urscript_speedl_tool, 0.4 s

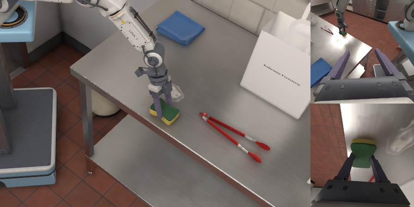R 145 1162 895, 24 95 -19, 61 0 79, 47. L -135 890 1392, 4 48 -87, -99 -7 -9, 80. Camera 1195, 7 78 62, 100 -9 0

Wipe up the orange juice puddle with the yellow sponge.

speedl(in_tool([-0.025, 0.001, -0.044, 0.00, 0.00, 0.00]), a=5) # right
rq_move(108) # right
speedl(in_tool([0.000, 0.000, 0.000, 0.00, 0.00, 0.00]), a=5) # left
rq_move(0) # left
